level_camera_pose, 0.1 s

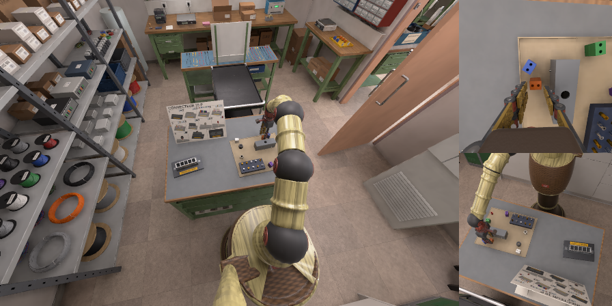R 273 951 771, 0 100 0, 26 0 -97, 38. Base. Camera 1028, 0 85 53, 100 0 0
R568738443500600500526500403038 B500500500

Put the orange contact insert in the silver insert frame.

hold
